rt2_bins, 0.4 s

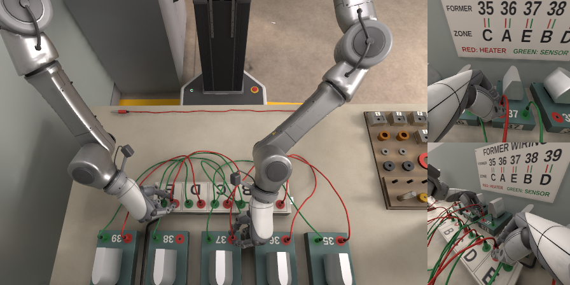R 739 -142 97, -22 55 -81, 93 37 1, 2, tips 16 37 135, 17 63 136, 7 48 68, -11 46 61. L 830 35 84, 20 -53 -82, -94 -34 -1, 2, tips 16 -37 135, 17 -63 137, 7 -48 69, -11 -46 61. Base. Camera 888 8 844, -40 -4 -92, -1 100 -4

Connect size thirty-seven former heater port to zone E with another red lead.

0 127 129 135 128 128 128 235 127 120 129 127 137 130 128 127 132 128 126 134 128 127 136 128 128 128 234 127 136 129 126 117 129 128 130 133 128 130 134 128 128 128
